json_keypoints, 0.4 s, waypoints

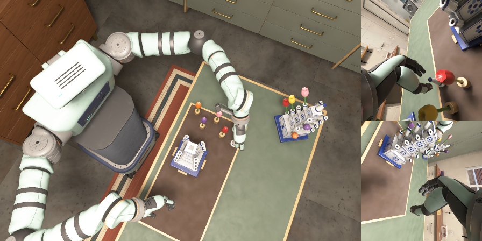R 552 -191 204, 36 -21 -91, 50 87 0, 41, tips 12 12 105, 18 66 106, 3 66 105. L 661 177 101, 13 9 -99, -57 82 0, 31, tips 13 -17 104, 17 -61 105, 4 -61 105. Base. Camera 590 -129 1102, -15 25 -96, 86 52 0
{"right": {"points": [508.9, -165.8, 313.3, 536.9, -217.0, 204.1, 567.3, -164.2, 204.1], "thumb": [12.4, 12.4, 104.7], "index": [17.7, 65.9, 105.8], "middle": [3.1, 66.1, 105.5]}, "left": {"points": [646.0, 167.0, 219.4, 646.8, 198.2, 100.8, 675.8, 156.7, 100.9], "thumb": [12.6, -17.5, 104.4], "index": [17.4, -60.6, 105.1], "middle": [3.5, -60.9, 104.9]}, "base": [0.0, 0.0, 0.000]}

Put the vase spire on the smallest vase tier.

{"right": {"points": [509.1, -165.8, 313.6, 537.1, -217.0, 204.4, 567.6, -164.0, 204.5], "thumb": [12.5, 11.9, 104.7], "index": [17.7, 66.0, 105.8], "middle": [3.2, 66.2, 105.4]}, "left": {"points": [645.6, 167.4, 167.9, 646.3, 198.6, 49.3, 675.4, 156.8, 49.4], "thumb": [12.8, -17.4, 104.4], "index": [17.5, -60.0, 105.2], "middle": [3.5, -61.1, 105.0]}, "base": [0.0, 0.1, 0.000]}
